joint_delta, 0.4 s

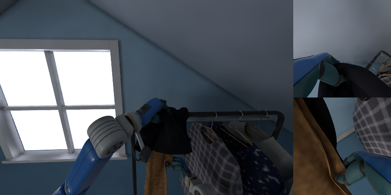R joints 3 16 -5 109 28 -32 69, 621 -164 1174, 55 79 -27, 82 -58 0, 10, tips 15 33 124, 21 58 126, 4 58 125. L joints 55 16 -21 131 25 -68 29, 492 -97 1544, 57 -62 -53, -36 39 -85, 2, tips 16 -42 123, 22 -57 127, 4 -61 124. Torso joints 863. Base. Head -3 14. Camera 147 -6 1704, 97 -5 -25, -5 -100 0

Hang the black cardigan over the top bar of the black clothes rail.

R500500500500500500500490t500508500i500491500m500491500 L438523457521522481488498t503468483i497529486m501508496
